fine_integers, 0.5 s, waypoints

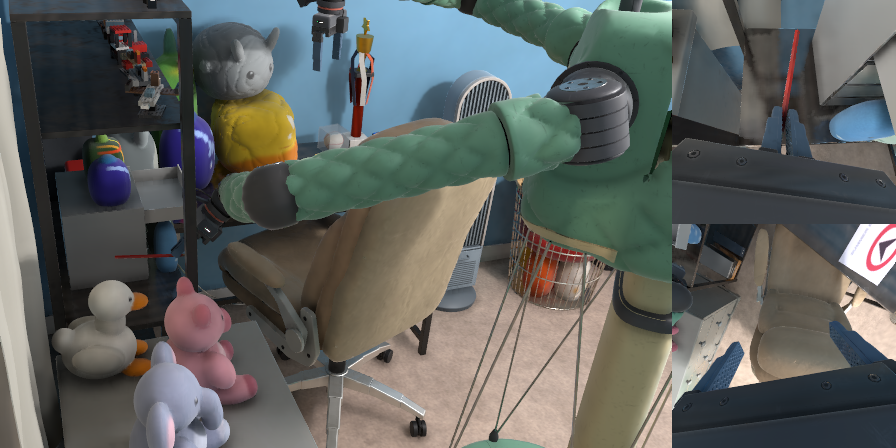R 743 -181 538, 0 0 -100, 0 -100 0, 110. L 932 229 132, 53 45 -72, 55 -83 -11, 7. Camera 49 1486 1074, 31 -82 -49, -92 -39 7
74331,-18093,53803,31409,12,-27,11000,93192,22865,13197,-25618,-7037,-9656,710

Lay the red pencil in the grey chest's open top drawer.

74337,-18094,53802,31403,12,-12,11000,91099,17220,25457,-26417,-1437,-10423,39
